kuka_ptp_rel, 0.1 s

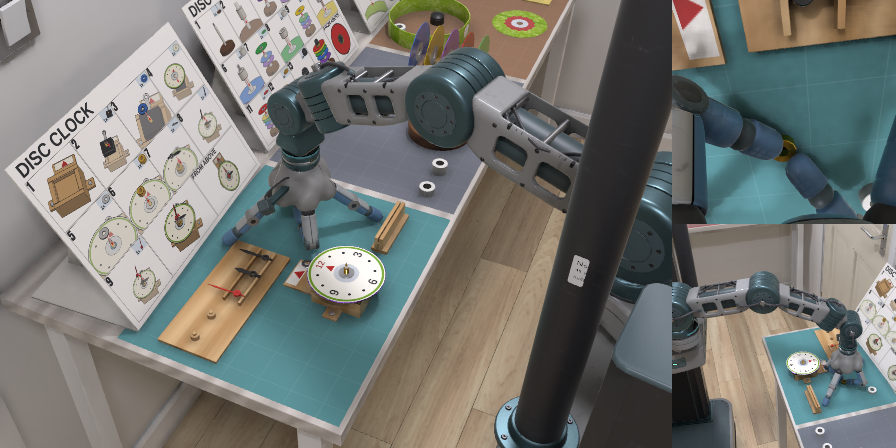R joints -58 -25 73 50 0 57 37, 212 660 -7, 0 1 -100, 70 72 1, 11, tips 0 -15 128, 125 0 137, 0 15 128, -126 0 136. Torso joints 583. Base. Camera -579 80 920, 62 40 -68, 54 -84 -1

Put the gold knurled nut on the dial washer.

PTP_REL {A1 0.03, A2 -0.04, A3 -0.04, A4 0.06, A5 0.00, A6 -0.03, A7 0.01}
GRIP(7.7)
SET_index({index_x -0.2, index_y 0.0, index_z 1.2})
